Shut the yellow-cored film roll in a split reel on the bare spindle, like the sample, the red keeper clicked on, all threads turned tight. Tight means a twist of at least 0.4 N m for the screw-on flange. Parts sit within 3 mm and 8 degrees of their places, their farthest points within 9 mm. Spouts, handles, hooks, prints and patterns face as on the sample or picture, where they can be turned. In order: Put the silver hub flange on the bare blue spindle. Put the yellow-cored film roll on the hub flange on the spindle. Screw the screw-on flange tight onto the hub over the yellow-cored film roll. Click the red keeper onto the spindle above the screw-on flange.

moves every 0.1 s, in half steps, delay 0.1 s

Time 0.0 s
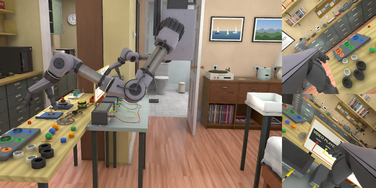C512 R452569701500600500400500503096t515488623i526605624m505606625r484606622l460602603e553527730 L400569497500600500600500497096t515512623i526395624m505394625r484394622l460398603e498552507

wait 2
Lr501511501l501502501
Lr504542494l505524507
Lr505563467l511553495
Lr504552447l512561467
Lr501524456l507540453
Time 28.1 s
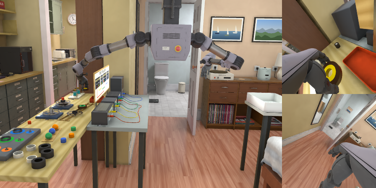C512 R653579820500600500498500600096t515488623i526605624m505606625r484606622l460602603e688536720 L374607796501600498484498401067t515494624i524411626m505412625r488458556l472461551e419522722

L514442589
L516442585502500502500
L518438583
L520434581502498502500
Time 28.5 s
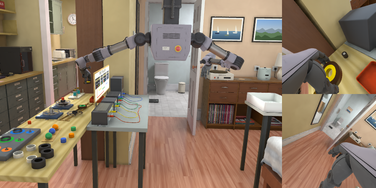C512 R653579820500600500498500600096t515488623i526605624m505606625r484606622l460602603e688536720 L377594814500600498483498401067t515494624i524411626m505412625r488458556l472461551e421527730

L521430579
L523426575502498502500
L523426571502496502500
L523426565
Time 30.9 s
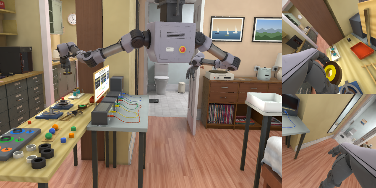C512 R613579791500600500468500595096t515488623i526605624m505606625r484606622l460602603e677536707 L351564733498600499516499401067t515494624i524411626m505412625r488458556l472461551e418530668

B446515545
B455513538
B463511532
B473508523
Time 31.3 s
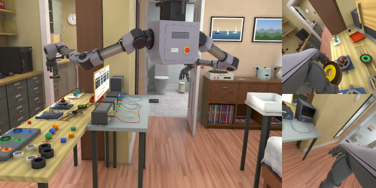C512 R598579775500600500457500590096t515488623i526605624m505606625r484606622l460602603e671537699 L346564684499600499528499404067t515494624i524411626m505412625r488458556l472461551e420530625

B484505513
hold
hold
hold
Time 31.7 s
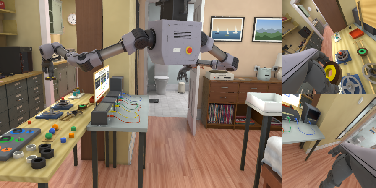C512 R594579770500600500454500589096t515488623i526605624m505606625r484606622l460602603e669536696 L345564671499600499532499405067t515494624i524411626m505412625r488458556l472461551e422530611

hold
hold
hold
hold
R500504500e500504500 L500504500
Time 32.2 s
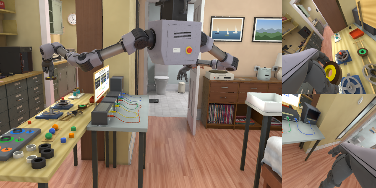C512 R594579770500600500454500589096t515488623i526605624m505606625r484606622l460602603e669536696 L345564671499600499531499405067t515494624i524411626m505412625r488458556l472461551e422530612

R500514500e500514500 L500512500e500514500
R500526500e500526500 L500526500e500526500
R500538500e500538500 L500538500e500536500
R500546500e494556494 L500546500e500544500
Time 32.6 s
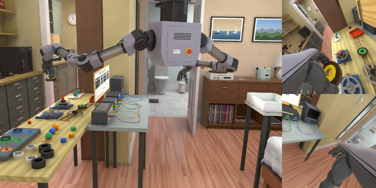C512 R594582770500600500454500589096t515488623i526605624m505606625r484606622l460602603e669539696 L345567671498600499531499405067t515494624i524411626m505412625r488458556l472461551e422533612

R498554500e487570489 L500552500e502546500
R498550500e489562493 L500550500e502544500
R500546500e496552496 L500546500e500544500
R502538500e502536502 L500538500e500540500
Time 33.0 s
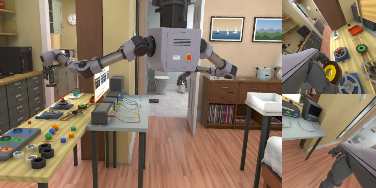C512 R594593770500600500454500589096t515488623i526605624m505606625r484606622l460602603e668552694 L345578671499600499531499405067t515494624i524411626m505412625r488458556l472461551e422543612

R500538500e502538502 L500538500e500540500
R500540500e500542500 L500540500e500542500
R500540500e500540502 L500540500e500542500
R500540500e500540500 L500540500e500540500
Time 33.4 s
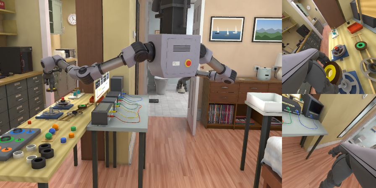C512 R594602770500600500454500589096t515488623i526605624m505606625r484606622l460602603e668561695 L345587671499600499531499405067t515494624i524411626m505412625r488458556l472461551e422551612

R500538500e500538502 L500538500e500538500
R500538500e500538502 L500538500e500540500
R500538500e502538502 L500538500e500540500
R500540500e500542500 L500540500e500542500
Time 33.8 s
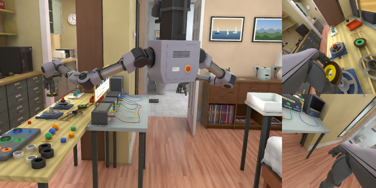C512 R594610770500600500454500589096t515488623i526605624m505606625r484606622l460602603e668569695 L345595671499600499531499405067t515494624i524411626m505412625r488458556l472461551e422560612

R500540500e500540502 L500538500e500540500
R500540500e500540502 L498538500e500540500
R500540500e502536504 L498538500e500540500
R500532500e511518509 L500532500e498538500
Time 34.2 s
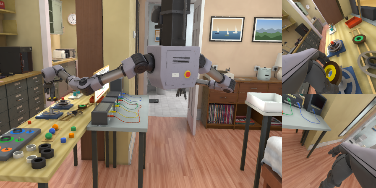C512 R594619770500600500454500589096t515488623i526605624m505606625r484606622l460602603e668578695 L345603671498600499531499405067t515494624i524411626m505412625r488458556l472461551e422568612

R500520500e511506511 L500520500e498528498
Re506500506
hold
hold
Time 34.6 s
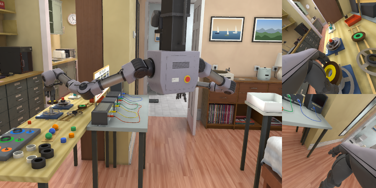C512 R594623770500600500454500589096t515488623i526605624m505606625r484606622l460602603e670580696 L345608671499600499532499405067t515494624i524411626m505412625r488458556l472461551e422574612

hold
hold
L500502500
L498504498
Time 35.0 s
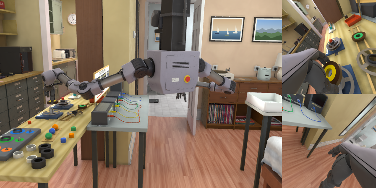C512 R594623770500600500454500589096t515488623i526605624m505606625r484606622l460602603e669580696 L345608671499600499531499405067t515494624i524411626m505412625r488458556l472461551e422574612

L496508496
L496510494
L496510494
L496508494502500500500
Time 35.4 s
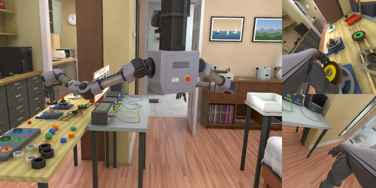C512 R594623770500600500454500589096t515488623i526605624m505606625r484606622l460602603e669580696 L344609671499600499532499405067t515494624i524411626m505412625r488458556l472461551e422574612

L494508496
L494508496
L496510496
L498510496
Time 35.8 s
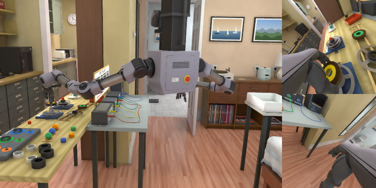C512 R594623770500600500454500589096t515488623i526605624m505606625r484606622l460602603e669580696 L343611670499600500532500405067t515494624i524411626m505412625r488458556l472461551e422574612

L498512498
L498510500
L500510500
L500510500
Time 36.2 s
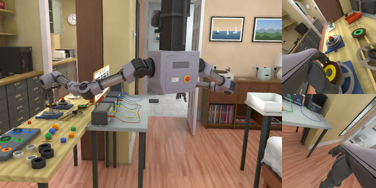C512 R594623770500600500454500589096t515488623i526605624m505606625r484606622l460602603e669580696 L343613669499600500532500405067t515494624i524411626m505412625r488458556l472461551e422574613

L500512500
L500512500
L500512500
L500510500
